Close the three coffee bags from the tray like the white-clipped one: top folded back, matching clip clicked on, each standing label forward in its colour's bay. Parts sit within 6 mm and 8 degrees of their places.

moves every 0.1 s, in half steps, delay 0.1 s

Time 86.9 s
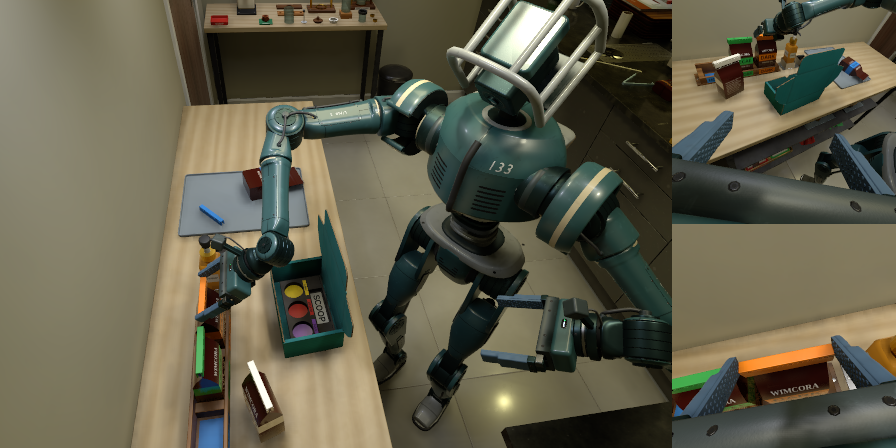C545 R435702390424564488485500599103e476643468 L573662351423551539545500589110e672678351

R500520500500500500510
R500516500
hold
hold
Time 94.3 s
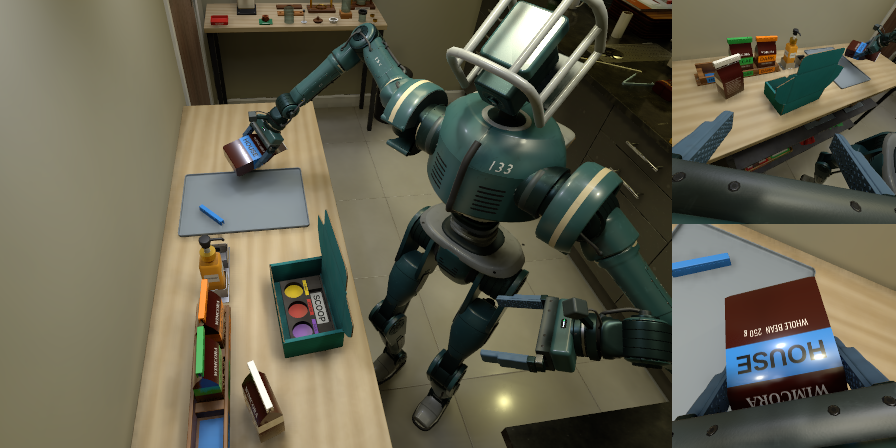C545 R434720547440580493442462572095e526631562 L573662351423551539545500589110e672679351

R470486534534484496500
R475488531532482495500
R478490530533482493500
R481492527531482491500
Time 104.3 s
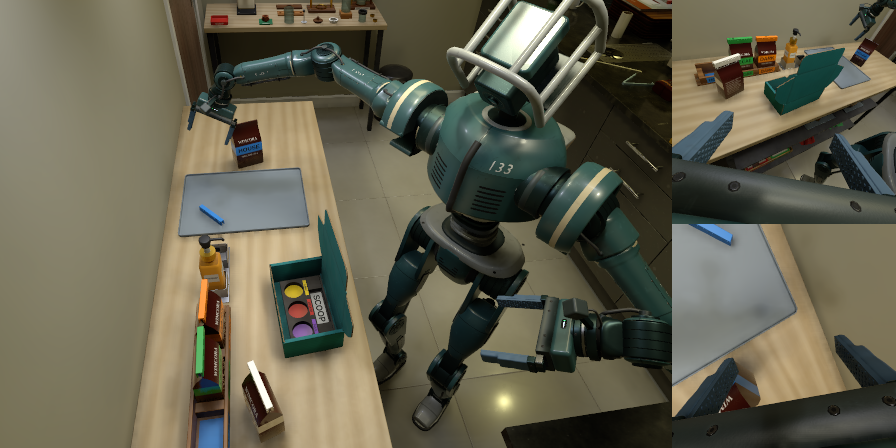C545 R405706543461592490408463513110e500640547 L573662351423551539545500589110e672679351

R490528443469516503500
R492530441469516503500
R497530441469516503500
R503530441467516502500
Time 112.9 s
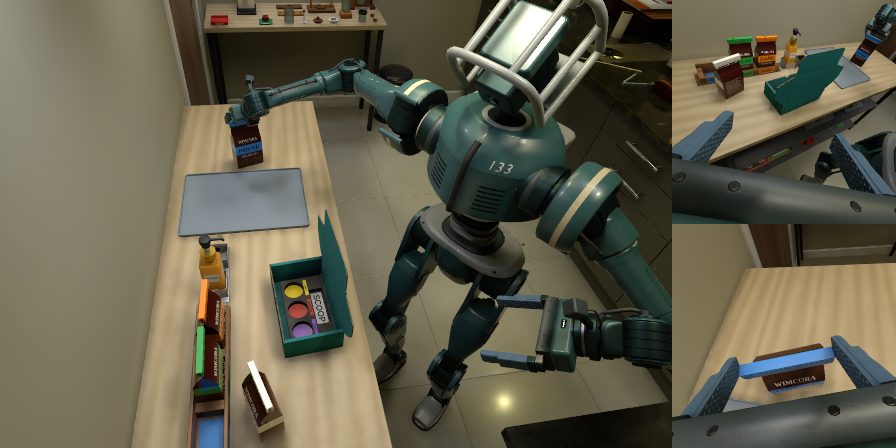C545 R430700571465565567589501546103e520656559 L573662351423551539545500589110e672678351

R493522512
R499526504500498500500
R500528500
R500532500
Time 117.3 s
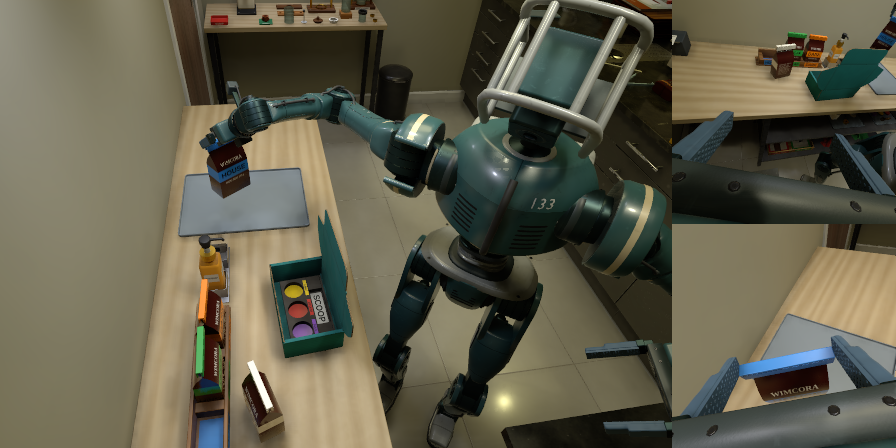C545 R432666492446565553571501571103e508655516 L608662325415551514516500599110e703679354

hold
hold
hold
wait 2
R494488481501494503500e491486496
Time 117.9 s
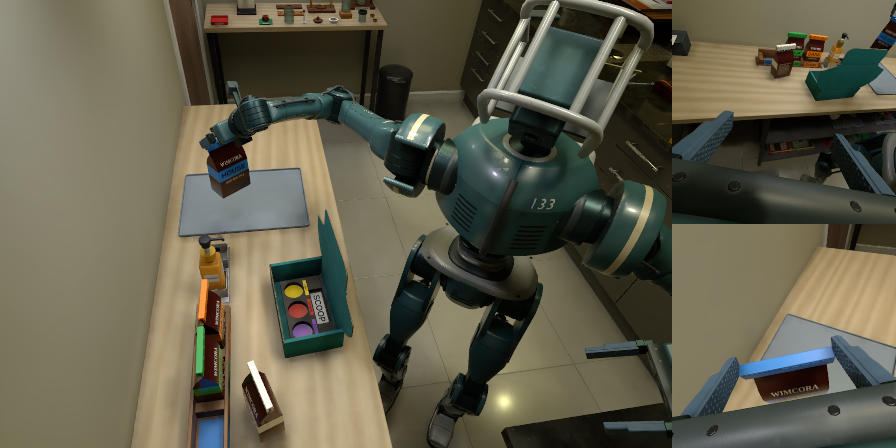C545 R432665492445565553571501571103e508655516 L608662325415551514516500599110e703679354

R488476459502486505500e486468497
R480468439504478506500e478456491
R477462425506474507500e468464483
R473454415505470508500e459482474
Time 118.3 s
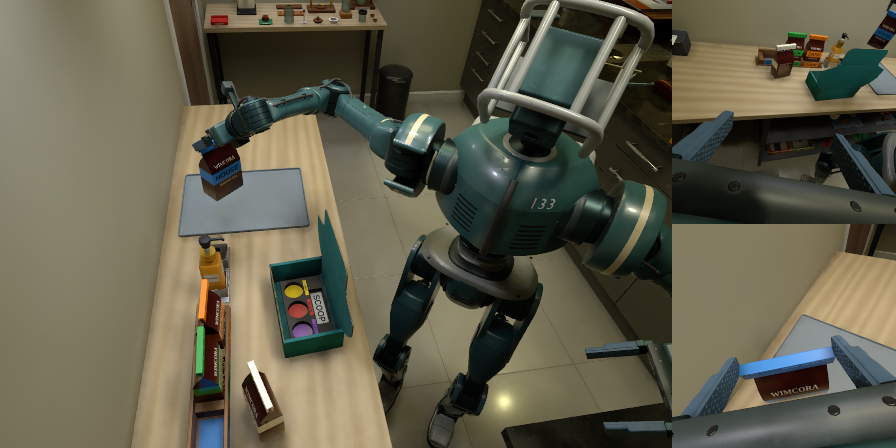C545 R427658477434560545557502582103e503647514 L608662325415551514516500599110e703679354

R470450405505468510500e456490470
R472450399506468511500e450490462
R476452399507466509500e452490458
R483458397506468507500
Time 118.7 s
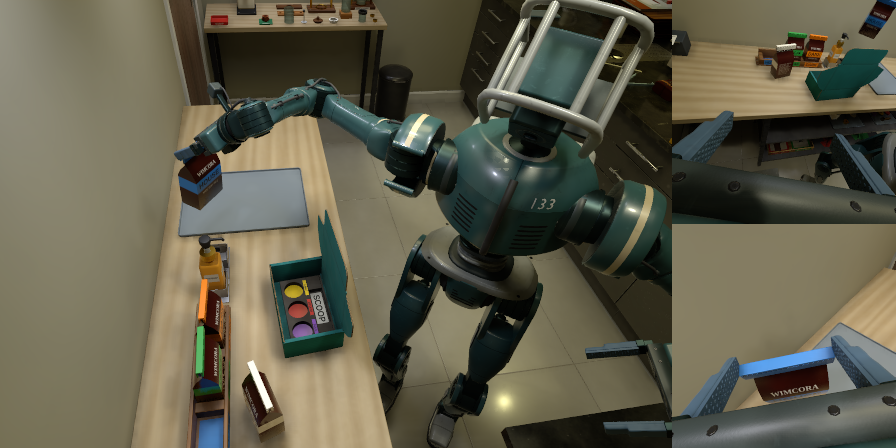C545 R422649457422554531537501593103e492645505 L608662325415551514516500599110e703679354

R491462394504470506500
R501470391502472505500
R510476390501472503500
R519482389503474499500
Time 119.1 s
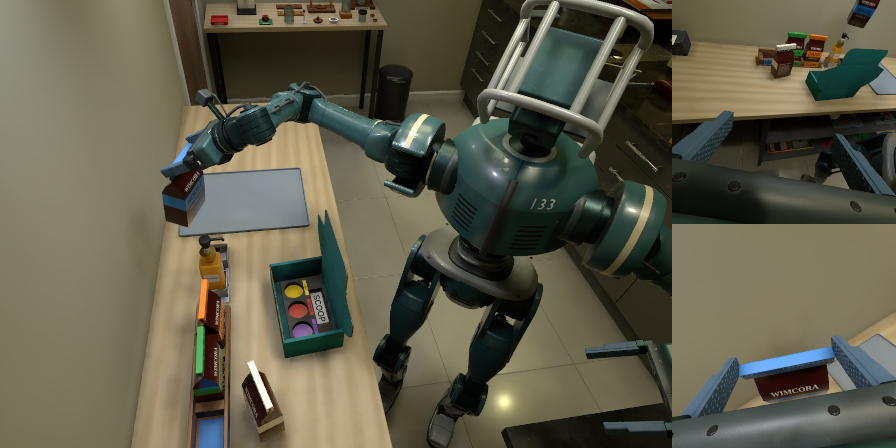C545 R422642433415551514516500599103e482642494 L608662325415551514516500599110e703679354

R526488392503478499500
R530492394501480498500
R534496395500480496500
R537498397500482496500e473486425
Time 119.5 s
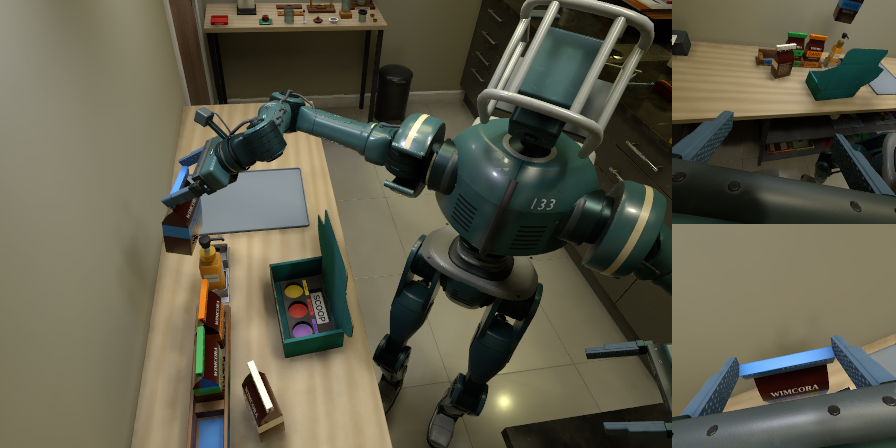C545 R429641410416554501500499600103e474641478 L608662325415551514516500599110e703679354

R538496395500482496500e475482424
R538496395501482496500
R537498397502480494500
R537498397500480494500
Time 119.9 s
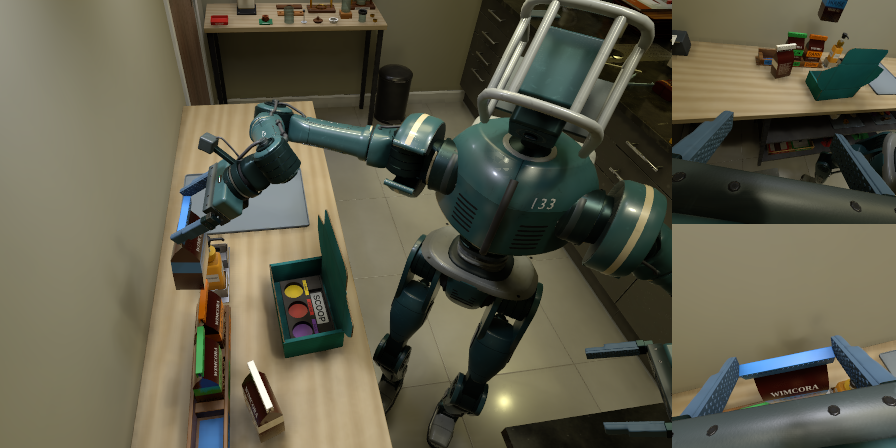C545 R437641386419557489486498599103e469637461 L608662325415551514516500599110e703679354

R538498395500482496500
R538498395500482496500
R537498397501480496500e505486420
R537504398501482496500e509484426
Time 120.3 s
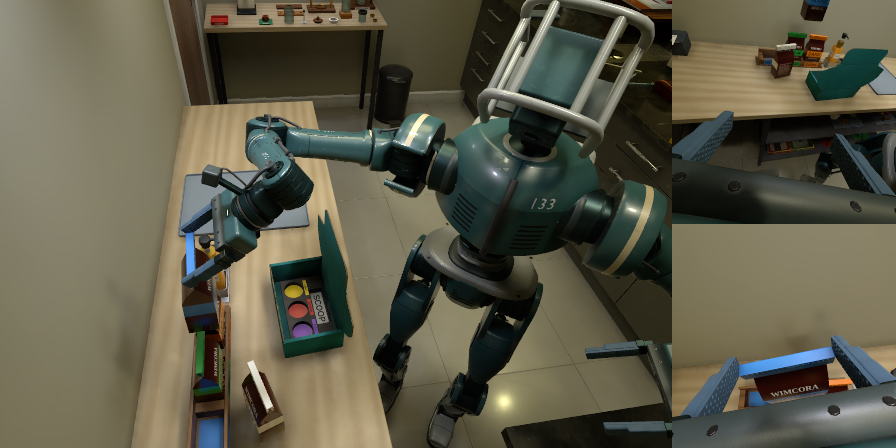C545 R446641363424561478472498596103e469635442 L608662325415551514516500599110e703679354

R535510398500486496500
R530526400499490497500
R525542407499494497500
R516560418499500497500
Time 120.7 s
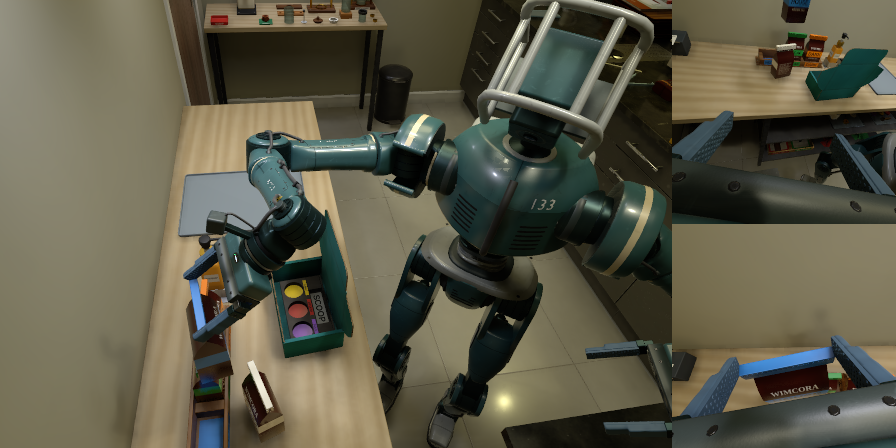C545 R453647341428564473464500593103e473635425 L608662325415551514516500599110e703679354

R507574432500506500500
R499586446500514500500
R492592459499518502500
R488590470499518502500
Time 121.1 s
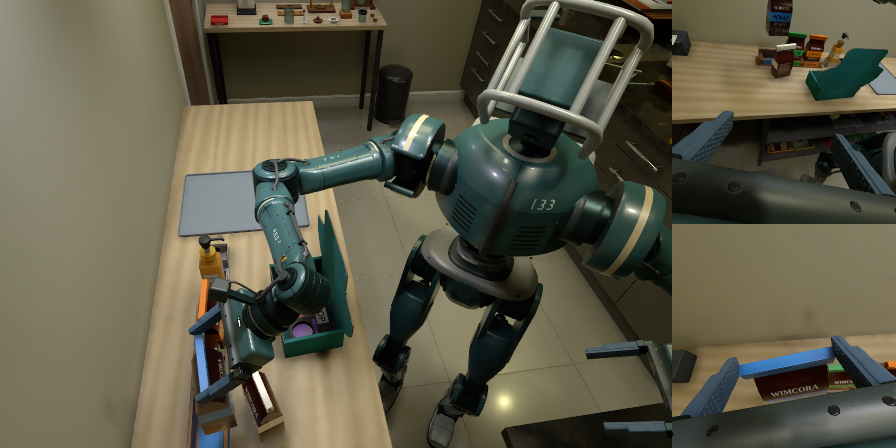C545 R453665328426564479473500596103e478642412 L608662325415551514516500599110e703679354

R490584477499518502500
R491568484499514502500
R494550487499510502500
R496524494
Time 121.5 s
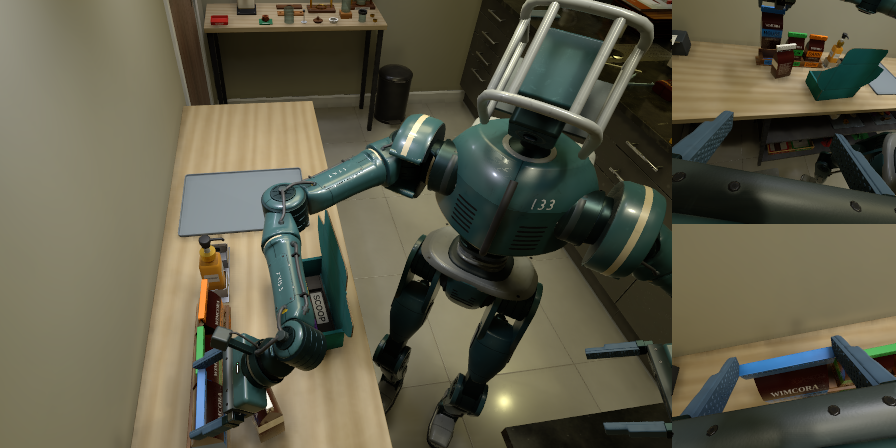C545 R451681324424564488484500599103e482649405 L608662325415551514516500599110e703679354

R500504500500502500500
hold
R500498500
hold
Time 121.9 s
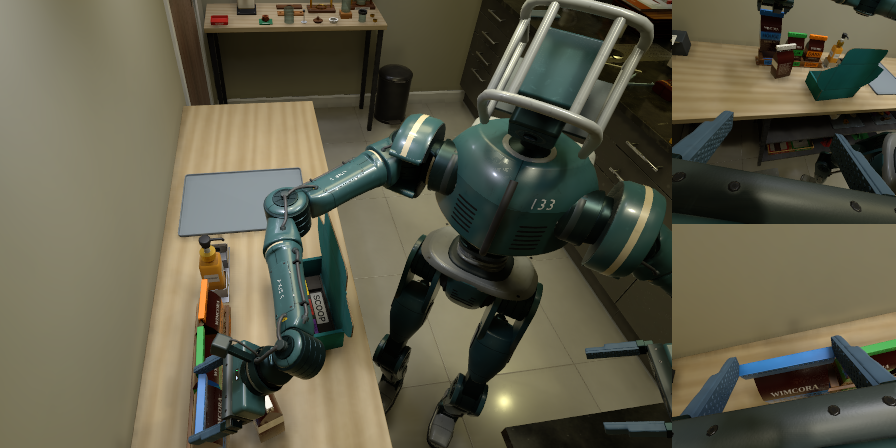C545 R451682323424564488485500599103e483649404 L608662325415551514516500599110e703679354

hold
R502498501
R495504507
R484516520499500502500
R475528527
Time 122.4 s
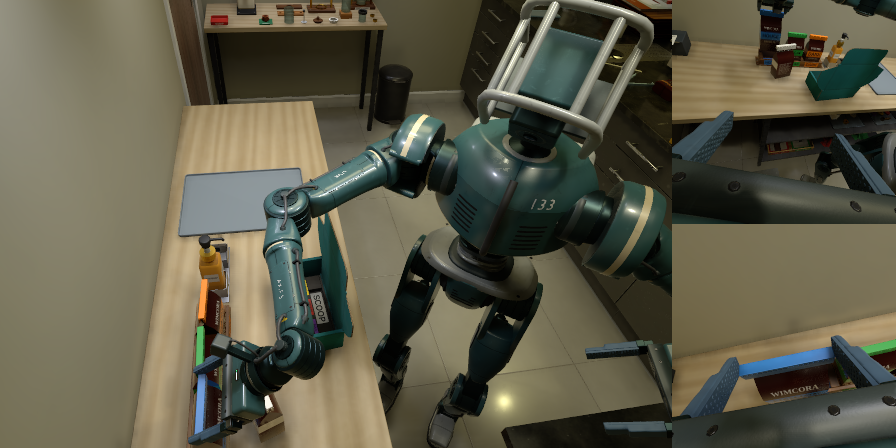C545 R450683324424564488485500599103e482650406 L608662325415551514516500599110e703679354

R476534525
R481532516
R489528506501500503500
R493524502
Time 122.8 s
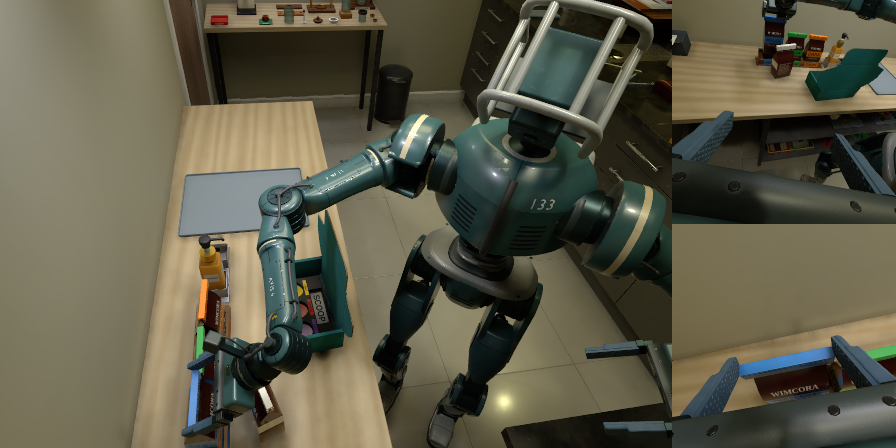C545 R444691329423563488485500599103e480653410 L608662325415551514516500599110e703679354

R496524500
R497524501
R500528500e503506499
R503534499
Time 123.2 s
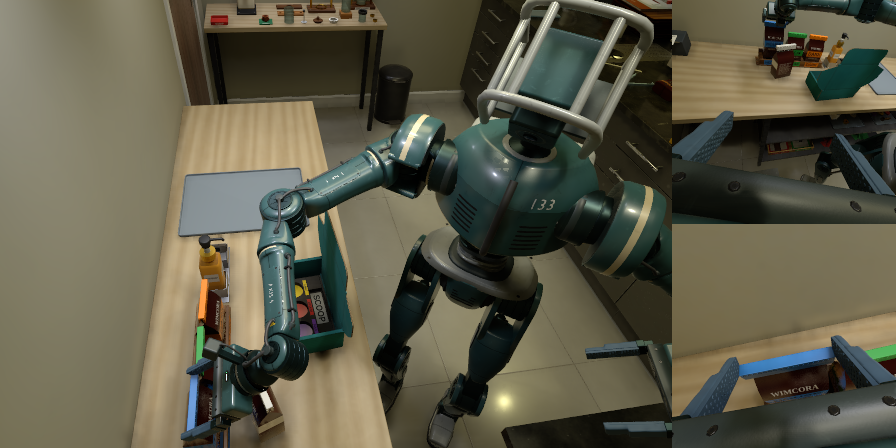C545 R444696329423563489485500599103e480655410 L608662325415551514516500599110e703679354

R504538501
R504532501
R502514501
hold
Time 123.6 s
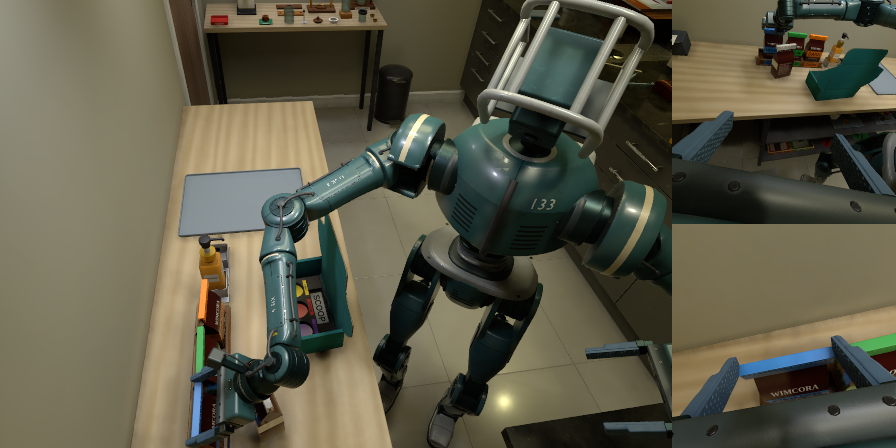C545 R444703329423562489485500599103e481658409 L608662325415551514516500599110e703679354

hold
hold
R500502500501500498510
hold
hold
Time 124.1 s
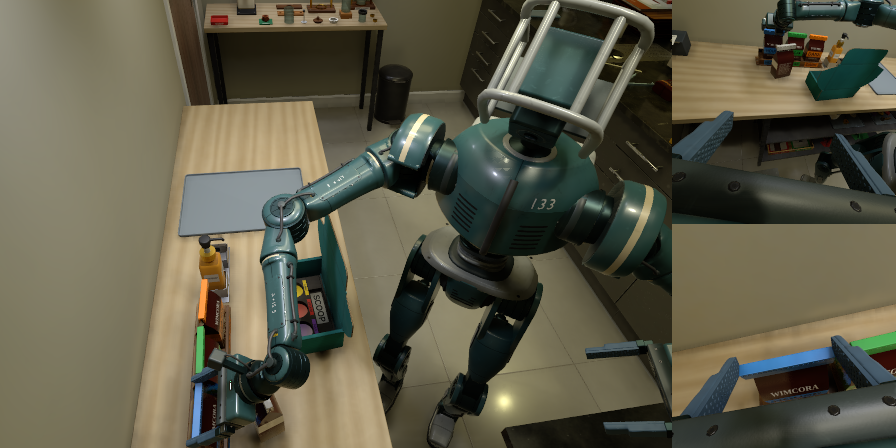C545 R444703329423563489485500599109e481658409 L608662325415551514516500599110e703679354

hold
R503488499
R510464502
R518438503
